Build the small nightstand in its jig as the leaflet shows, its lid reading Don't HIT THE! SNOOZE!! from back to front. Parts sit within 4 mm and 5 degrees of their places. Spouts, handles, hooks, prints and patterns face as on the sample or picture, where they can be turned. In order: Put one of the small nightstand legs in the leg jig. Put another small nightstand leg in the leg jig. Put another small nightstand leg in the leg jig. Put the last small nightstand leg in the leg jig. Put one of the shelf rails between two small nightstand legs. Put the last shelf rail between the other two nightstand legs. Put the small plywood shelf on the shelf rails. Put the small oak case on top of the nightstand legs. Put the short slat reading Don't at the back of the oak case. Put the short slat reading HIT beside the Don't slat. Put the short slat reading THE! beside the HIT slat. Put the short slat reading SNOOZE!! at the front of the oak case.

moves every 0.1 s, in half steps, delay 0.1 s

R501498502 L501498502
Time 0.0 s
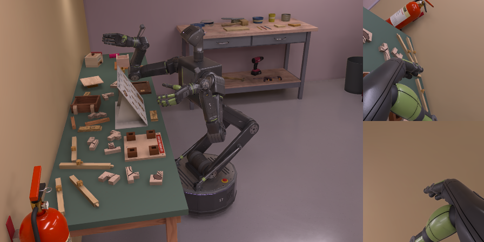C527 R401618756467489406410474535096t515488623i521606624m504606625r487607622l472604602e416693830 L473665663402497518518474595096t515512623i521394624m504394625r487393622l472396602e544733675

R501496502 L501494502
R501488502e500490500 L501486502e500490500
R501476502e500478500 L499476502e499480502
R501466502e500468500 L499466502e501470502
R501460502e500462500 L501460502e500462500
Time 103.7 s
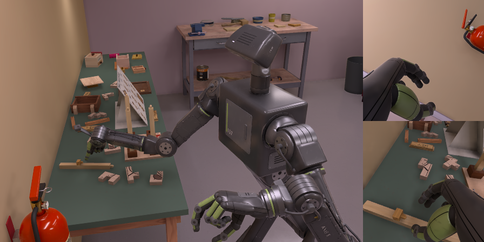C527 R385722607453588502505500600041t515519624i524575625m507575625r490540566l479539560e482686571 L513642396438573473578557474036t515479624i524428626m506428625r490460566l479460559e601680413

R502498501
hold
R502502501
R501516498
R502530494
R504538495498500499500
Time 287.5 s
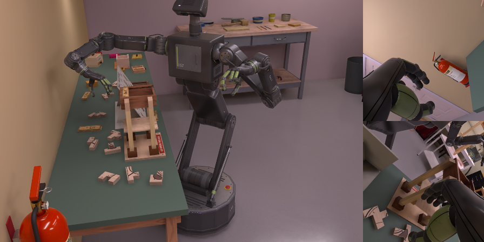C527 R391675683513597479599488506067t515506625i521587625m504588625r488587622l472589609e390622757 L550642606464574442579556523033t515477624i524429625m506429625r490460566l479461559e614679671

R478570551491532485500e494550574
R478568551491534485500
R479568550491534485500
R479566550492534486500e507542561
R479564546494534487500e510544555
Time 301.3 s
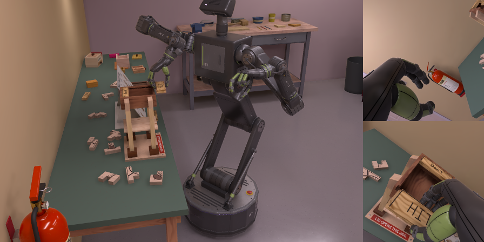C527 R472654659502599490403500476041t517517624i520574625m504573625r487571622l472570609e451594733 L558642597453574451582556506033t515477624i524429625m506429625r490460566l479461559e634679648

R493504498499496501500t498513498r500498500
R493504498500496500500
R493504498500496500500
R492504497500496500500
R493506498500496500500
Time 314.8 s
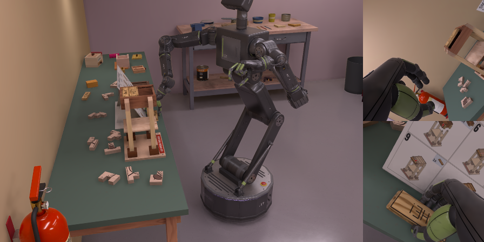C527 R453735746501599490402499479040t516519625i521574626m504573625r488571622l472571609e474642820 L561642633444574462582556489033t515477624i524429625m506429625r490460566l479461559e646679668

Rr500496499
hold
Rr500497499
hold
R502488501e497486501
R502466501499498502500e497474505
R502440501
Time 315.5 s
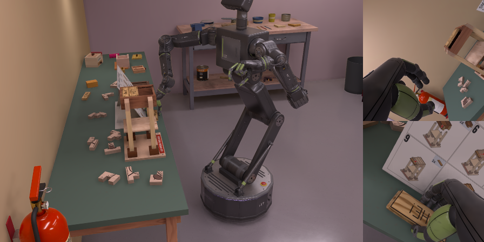C527 R454733746501599489402499478040t516518625i521573626m504573625r487571621l473570609e474641819 L561643633444574462582556489033t515477624i524429625m506429625r490460566l479461559e646679667

R502418504499496502500
R504406505499490502500
R504398508496480502500e508442549 Le500502500
R508400510495472504500e514440558
R509406511495466504500
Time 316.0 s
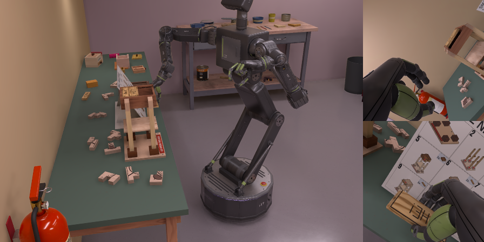C527 R454710747500599487405496468040t516518625i521573626m504573625r487571621l473570609e475629829 L561642633444574462582556489033t515477624i524429625m506429625r490460566l479461559e646679667

R509412511494464506500
R508416513494464506500e528484569
R510418514494464506500
R508418513494464506500
R509418511494462506500t499513498m500498500r501498500
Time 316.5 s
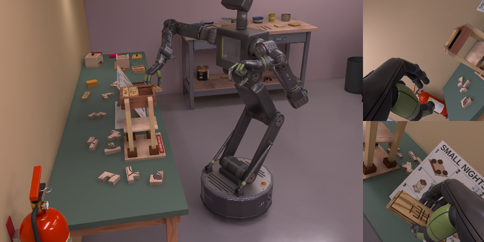C527 R456687750500598482422489439040t516518625i521573626m504573625r487571621l473570609e481621846 L561642633444574462582556489033t515477624i524429625m506429625r490460566l479461559e646679667

R511420512494462506500
R515426510497464505500
R523432506498464503500e517486521
R531440501498462503500e513486513
R537450496501462503500
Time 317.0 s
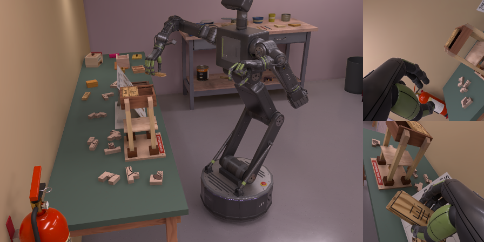C527 R461667752503598479448483416040t515519625i521573626m504573625r488571622l473570609e488617857 L561642633444574462582556489033t515477624i524429625m506429625r490460566l479461559e646679667

R543458493503462502500
R547462491503462502500
R551466489503464502500
R557470488504464501500
R557472488507464500500
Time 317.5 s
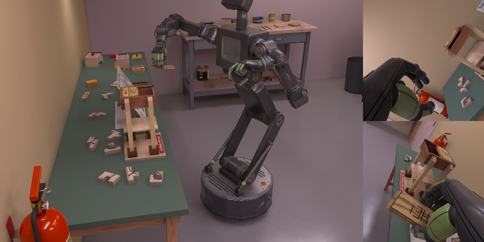C527 R475655749508598484483485402040t515519625i521573626m504573625r488572622l473570609e488613855 L561642633444574462582556489033t515477624i524429625m506429625r490460566l479461559e646679667

R557472488507462500500
R558472486504462501500
R558474486504464501500e490476469
R557474488506464502500
R557472488506464502500
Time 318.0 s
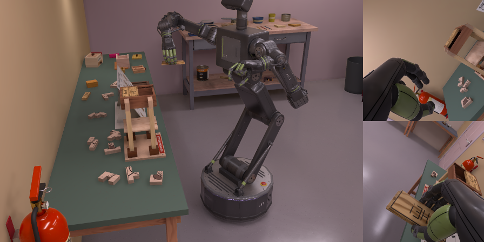C527 R490648745511599493519491402040t515519625i521573626m504573625r488572622l473570609e485608847 L561642633444574462582556489033t515477624i524429625m506429625r490460566l479461559e646679667

R555474486504466501500
R551476489504468501500
R543478490504472501500
R533482494503480499500
R522488496503488499500t501513498
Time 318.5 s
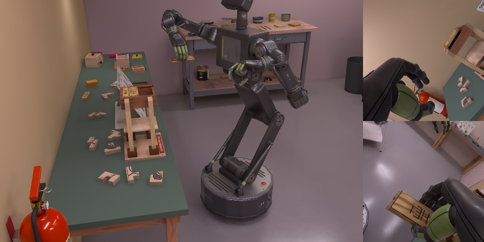C527 R503643742511599501545496411040t515519625i521573626m504573625r488572622l473570609e482604837 L561642633444574462582556489033t515477624i524429625m506429625r490460566l479461559e646679667

hold
R502498504
R501498506498500499500
R501498503
hold
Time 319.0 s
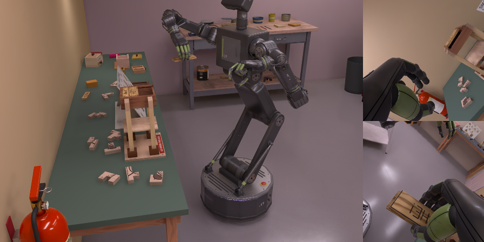C527 R504642742511599501547496412040t516519625i521573626m504573625r488571622l473570609e482603836 L561642633444574462582556489033t515477624i524429625m506429625r490460566l479461559e646679667

B502499502
B508497510
B517494520
B527491531
B536488540
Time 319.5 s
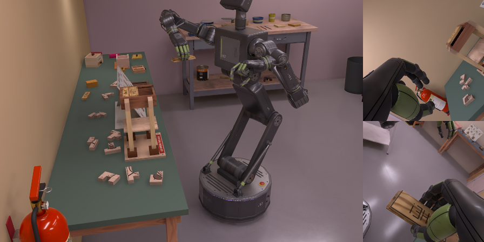C527 R501642737511599502550496414040t516519625i521573626m504573625r488571622l473570609e476603832 L563642631445573460582557492033t515477624i524429625m506429625r490460566l479461559e646679668

B543485549
B549484556
B553483561
B556482563
R503498500 B558482566
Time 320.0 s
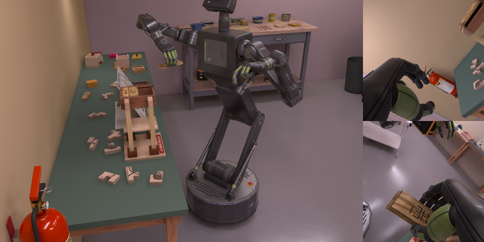C527 R483642710511599504567496426040t516519625i521573626m504573625r488571622l473570609e443603801 L565642619455574449582556509033t515477624i524429625m506429625r490460566l479461559e640679672

B558482567
B557483565
B554483561
B549485555
B543486550
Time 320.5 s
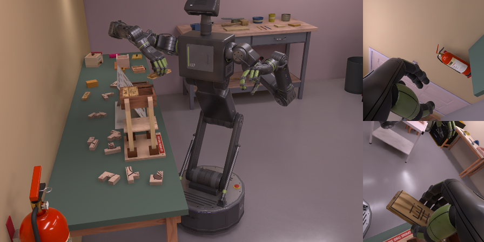C527 R470643671509599507584496446040t516519625i521573626m504573625r488571622l473570609e405603743 L573642605470574440577556530033t515477624i524429625m506429625r490460566l479461559e631679676

B536488542
B528490533
B519493522
B510496512
hold
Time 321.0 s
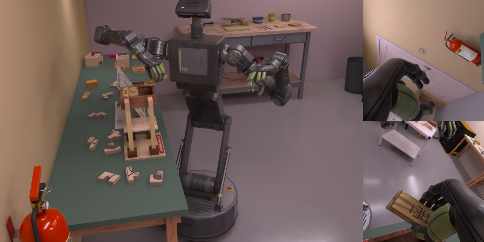C527 R468642654509599508589496455040t516519625i521573626m504573625r488571622l473570609e396603720 L578642600477574437573556538033t515477624i524429625m506429625r490460566l479461559e628679678

hold
hold
hold
hold
hold
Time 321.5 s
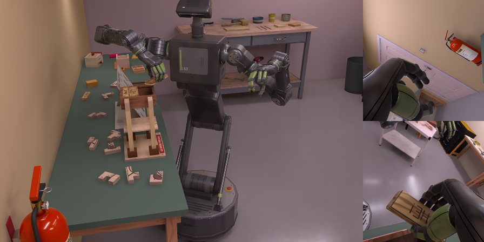C527 R469642655508599508589496455040t516519625i521573626m504573625r488571622l473570609e396603719 L579642600477574437573556538033t515477624i524429625m506429625r490460566l479461559e628679678

hold
hold
hold
R504498505500492500500
R507500506500484500500
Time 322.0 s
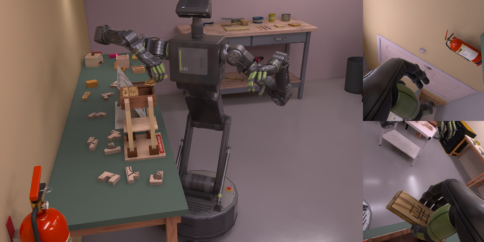C527 R469642655508599508590496456040t516519625i521573626m504573625r488571622l473570609e396603719 L578642600477574437573556538033t515477624i524429625m506429625r490460566l479461559e628679677

R509500507501476502500
R512500510499470503500
R518498513498466501500t501513498i499492499r499497499
R518500515501466502500
R516500515501464502500e515496467
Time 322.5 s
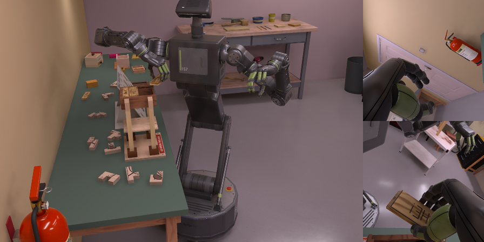C527 R473643657504599510599497484040t516518625i521574626m504573625r487571622l473570609e398605710 L578642600477574437573556539033t515477624i524429625m506429625r490460566l479461559e628679677

R516502513501462502500 L499498503
R515506512499464503500
R513512512499464503500
R502524510500468500500
R490538508500476500500
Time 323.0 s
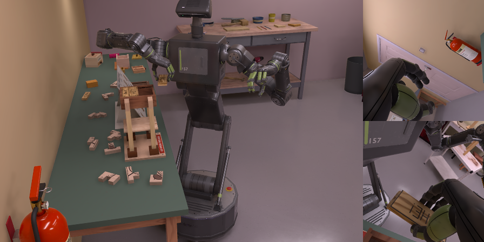C527 R476646660499599510598499518040t516518625i521574626m504573625r487571621l473570609e402606701 L578643600477574437573556539033t515477624i524429625m506429625r490460566l479461559e628679678

R482544504500486500500e497516497
R479540501e493514505
R485522501t499513498
hold
hold
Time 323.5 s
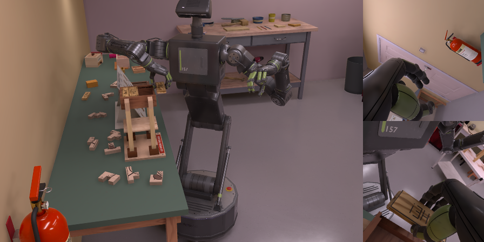C527 R472654660499599511597499524040t516518625i521573626m504573625r487571621l473570609e401610701 L578642600477574437573556539033t515477624i524429625m506429625r490460566l479461559e628679677

hold
R499500503499500503500
R494502500501498502500
R489504500501498502500
R489504500501498504500
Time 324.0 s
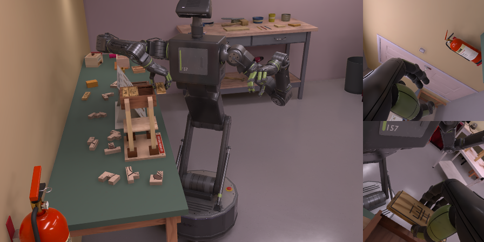C527 R472655659498599511597500525040t516518625i521573626m504573625r487571621l473570609e401610701 L578642600477574437573556539033t515477624i524429625m506429625r490460566l479461559e628679677

R489504500501498504500
R490504502501498502500
R490506502
R492506503
R496506501
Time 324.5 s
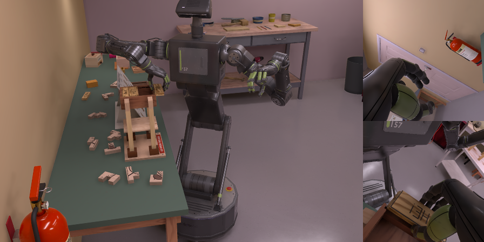C527 R469657659495599512596501526040t516518625i521573626m504573625r487571621l473570609e401611701 L578642600477574437573556539033t515477624i524429625m506429625r490460566l479461559e628679677

R499508503
R499510503
R499508503
R499496503
hold
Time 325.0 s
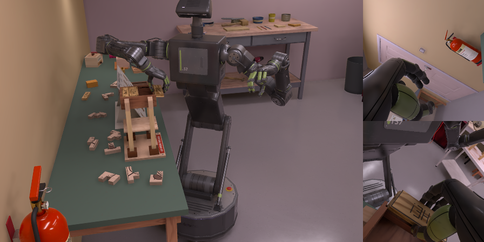C527 R469658659495599511596502526040t516518625i521573626m504573625r487571621l473570609e401612701 L578642600477574437573556539033t515477624i524429625m506429625r490460566l479461559e628679677

hold
hold
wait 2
R497498503t498513498r501497499
R497498503502498499500
R495498504
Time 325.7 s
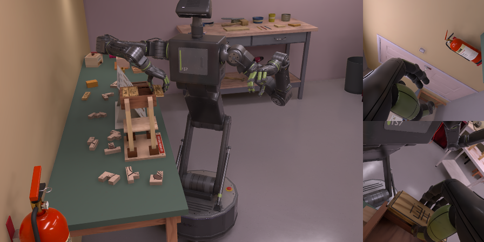C527 R469658659495599512596501527040t515518625i521573626m504573625r487571621l473570609e400612701 L578642600477574437573556539033t515477624i524429625m506429625r490460566l479461559e628679677

R492496503
R488496502
R487498500t500513498r500498500
R487498500
R487498500
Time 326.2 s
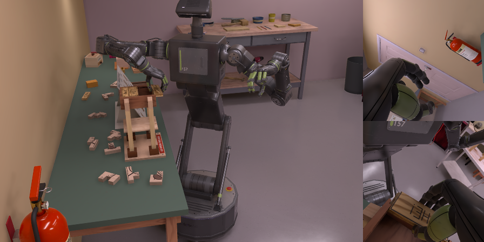C527 R467658659496599512596501527040t513518625i521573626m504573625r487572622l473570609e400612701 L578642600477574437573556539033t515477624i524429625m506429625r490460566l479461559e628679677

R490498502t502513498
R494498502
hold
hold
hold
hold
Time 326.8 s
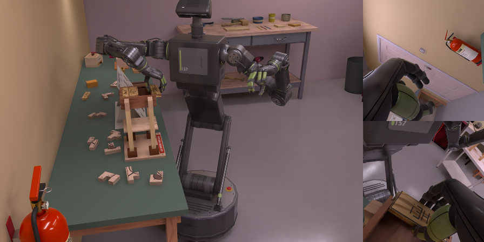C527 R465658658496599512596501527040t514518625i521573626m504573625r487572622l473570609e400613702 L578642600477574437573556539033t515477624i524429625m506429625r490460566l479461559e628679677

hold
R500498504
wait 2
R499496503500504500500t502511498i500494499m500499500
R499496503500508500500t501505500i500497500r500499500
R501494504499506503500t500499500i500501500m500501500r500501500l500501500
R501492504497502510500t500497500i500503500m500503500r500503500l500503500
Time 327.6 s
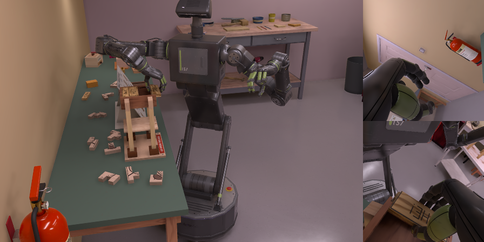C527 R466658659495599513597502524042t515517625i521574626m504573625r487572622l473570609e399612703 L578642600477574437573556539033t515477624i524429625m506429625r490460566l479461559e628679677

R503490503496500518500t500496500i500505500m500505500r500505500l500505500
R503488503496500525500t500495500i500507500m500505500r500508500l500512500
R487488500496500525500t500498500i500504500r500506500l500509500e516466492
R471492498495500521500m500502500l500506500
R460494496496500518500
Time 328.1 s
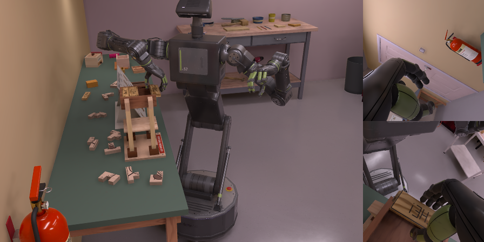C527 R464655658477597509595520523052t514513625i521580626m504579625r487580622l473581610e402606701 L579642600477574437573556539033t515477624i524429625m506429625r490460566l479461559e628679677

R452496497498500518500
R453496494
R457496494t500501500
R467498497
R475498501
